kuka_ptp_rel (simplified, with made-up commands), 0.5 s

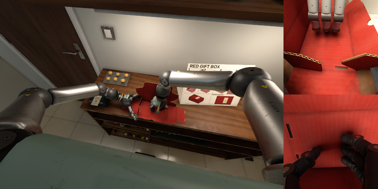R joints 82 12 -111 87 -66 -8 75, 494 -30 21, 2 1 -100, 0 100 1, 35, tips 0 -28 145, 23 26 147, 0 25 146, -23 26 146. L joints 50 49 -86 85 -29 33 119, 483 90 27, -1 -88 -47, -100 3 -3, 126, tips 0 102 125, 23 -105 127, 0 -101 130, -23 -101 130. Torso joints 841. Base. Head 11 55. Camera 123 16 707, 56 11 -82, 19 -98 0

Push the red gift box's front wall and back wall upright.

R: GRIP(35.4)
R: SET_thumb({thumb_x 0.0, thumb_y 1.8, thumb_z 0.4})
L: PTP_REL {A1 -0.65, A2 0.38, A3 0.33, A4 0.89, A5 0.60, A6 -0.64, A7 0.44}
L: SET_thumb({thumb_x 0.0, thumb_y -6.5, thumb_z 6.4})
L: SET_index({index_x 0.0, index_y 8.5, index_z 4.6})
L: SET_middle({middle_x 0.0, middle_y 8.2, middle_z 5.1})
L: SET_ring({ring_x 0.0, ring_y 8.2, ring_z 5.1})
